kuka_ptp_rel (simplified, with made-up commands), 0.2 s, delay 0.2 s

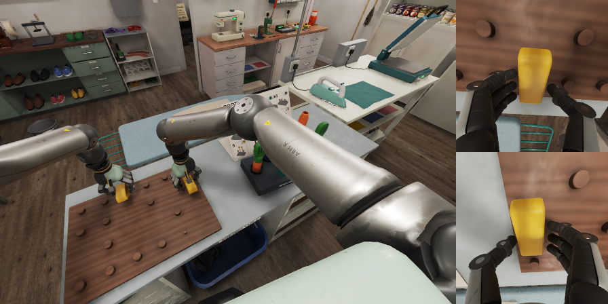R joints 89 -4 -124 55 -61 17 54, 612 -8 931, 0 -1 -100, -17 99 -1, 52, tips 0 -35 145, 23 33 147, 0 35 147, -23 33 147. L joints 89 21 -124 54 -60 19 48, 663 266 933, 0 0 -100, -17 99 0, 51, tips 0 35 145, 23 -33 147, 0 -34 147, -23 -34 147. Torso joints 872. Base. Camera 133 -25 1599, 64 -23 -73, -33 -94 0

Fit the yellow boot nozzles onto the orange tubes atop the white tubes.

R: PTP_REL {A1 0.02, A2 0.09, A3 0.06, A4 0.19, A5 0.00, A6 -0.10, A7 0.07}
R: GRIP(33.7)
R: SET_thumb({thumb_x 0.0, thumb_y 1.5, thumb_z 0.1})
R: SET_index({index_x 0.0, index_y -1.0, index_z 0.1})
R: SET_middle({middle_x 0.0, middle_y 1.8, middle_z -0.5})
R: SET_ring({ring_x 0.0, ring_y -1.1, ring_z 0.1})
L: PTP_REL {A1 0.06, A2 -0.06, A3 0.00, A4 -0.04, A5 -0.07, A6 0.05, A7 0.01}
L: GRIP(34.9)
L: SET_index({index_x 0.0, index_y 1.1, index_z 0.1})
L: SET_middle({middle_x 0.0, middle_y 1.1, middle_z 0.1})
L: SET_ring({ring_x 0.0, ring_y 1.0, ring_z 0.1})
